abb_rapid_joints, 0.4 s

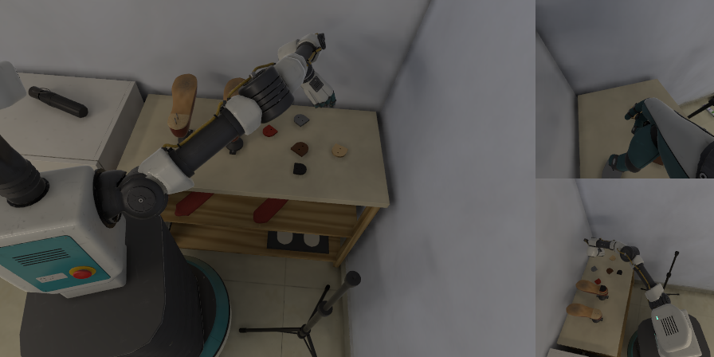R joints -33 119 51 -82 67 -44, 419 -742 169, 40 -29 -87, -81 -56 -19, 47, tips 15 5 124, 15 89 126, 6 43 74, -10 40 66, -21 39 60. Torso joints 260. Base. Camera -344 -347 922, 53 -15 -84, -23 -97 3
MoveAbsJ [-33.3,118.9,51.5,-82.3,66.9,-44.3], vmax, fine, tool0;
g_MoveTo 46.8;
Set_thumb [14.7,4.5,124.2];
Set_index [14.6,89.3,125.7];
Set_middle [6.4,43.5,74.3];
Set_ring [-9.7,40.1,66.4];
Set_little [-21.3,38.9,59.9];
Set_torso [260.3];
Set_base [0.0,0.0,0.0];

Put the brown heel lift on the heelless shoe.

MoveAbsJ [-33.2,118.4,53.0,-82.9,68.1,-45.4], vmax, fine, tool0;
g_MoveTo 47.0;
Set_thumb [14.6,4.4,125.0];
Set_index [14.6,89.4,125.7];
Set_middle [6.5,43.5,74.7];
Set_ring [-9.7,40.3,66.6];
Set_little [-21.1,38.9,60.0];
Set_base [-0.2,0.0,0.0];
